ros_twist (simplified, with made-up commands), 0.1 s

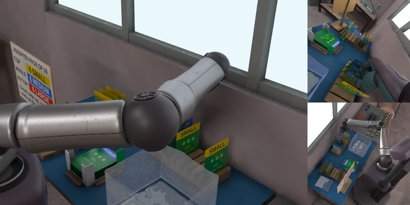R 567 62 131, 1 -5 -100, -21 98 -5, 0, tips 16 38 123, 16 55 124, 6 43 73, -10 40 65, -21 39 59. Base. Camera 51 -711 707, 43 77 -48, 87 -49 1

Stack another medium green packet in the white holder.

twist: {linear: {x: 0.000, y: 0.000, z: 0.000}, angular: {x: 0.00, y: 0.00, z: 0.00}}
gripper: {position: 0.000}
thumb: {thumb_x: 0.000, thumb_y: 0.000, thumb_z: 0.000}
index: {index_x: 0.003, index_y: -0.009, index_z: -0.004}
middle: {middle_x: 0.000, middle_y: -0.001, middle_z: -0.025}
ring: {ring_x: -0.002, ring_y: 0.000, ring_z: -0.026}
little: {little_x: 0.001, little_y: 0.000, little_z: -0.026}
cmd_vel: {linear: {x: 0.000, y: 0.000}, angular: {z: 0.00}}
